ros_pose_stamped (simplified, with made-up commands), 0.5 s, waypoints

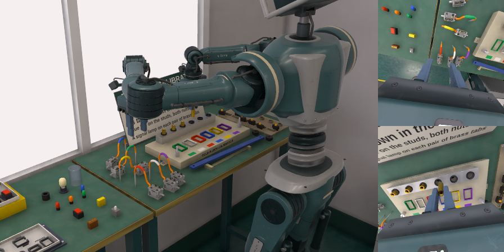R 529 -57 126, 1 -1 -100, 0 -100 0, 14. L 370 361 213, 0 1 -100, 1 -100 -1, 42. Base. Camera -692 1211 849, 64 -65 -42, -71 -70 0
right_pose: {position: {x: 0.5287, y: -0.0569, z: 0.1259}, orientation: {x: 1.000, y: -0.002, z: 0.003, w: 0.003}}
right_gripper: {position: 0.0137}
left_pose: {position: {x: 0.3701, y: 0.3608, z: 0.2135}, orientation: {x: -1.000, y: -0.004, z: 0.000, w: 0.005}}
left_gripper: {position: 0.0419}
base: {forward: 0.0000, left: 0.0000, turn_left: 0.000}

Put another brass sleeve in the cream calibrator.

right_pose: {position: {x: 0.5287, y: -0.0484, z: 0.1139}, orientation: {x: 1.000, y: -0.009, z: 0.001, w: 0.000}}
right_gripper: {position: 0.0076}
left_pose: {position: {x: 0.3702, y: 0.3611, z: 0.2143}, orientation: {x: -1.000, y: -0.001, z: 0.000, w: -0.001}}
base: {forward: -0.0003, left: 0.0003, turn_left: 0.000}
